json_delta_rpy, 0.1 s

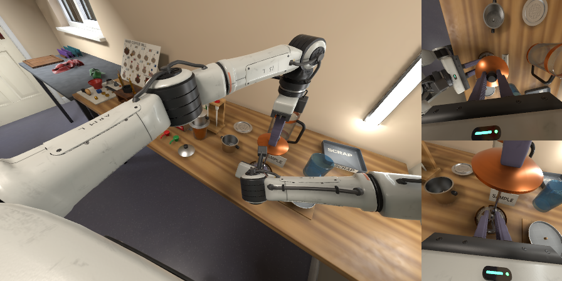R 550 -20 29, 76 -9 -64, -11 -99 1, 19. L 570 -30 176, 0 -4 -100, 98 -18 0, 29. Base. Camera 143 31 531, 67 27 -70, 37 -93 0

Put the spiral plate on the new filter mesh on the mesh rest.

{"right": {"position": {"x": 0.0, "y": 0.0, "z": 2.0}, "grip": 0.07}, "left": {"grip": 0.12}}
